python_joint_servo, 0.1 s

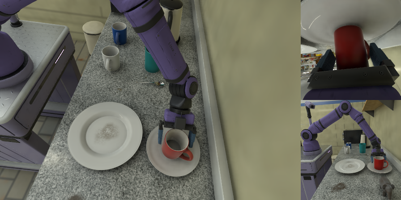R joints 2 56 -5 89 -60 49 -47, 909 -271 69, 0 -71 -70, 100 -1 1, 94. Camera 796 -496 607, 2 58 -82, 99 9 9
arm.servo_j([0.040, 0.976, -0.088, 1.558, -1.047, 0.857, -0.826])
arm.gripper.move(0.094)

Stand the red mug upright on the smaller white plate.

arm.servo_j([0.028, 0.950, -0.080, 1.567, -1.033, 0.878, -0.835])
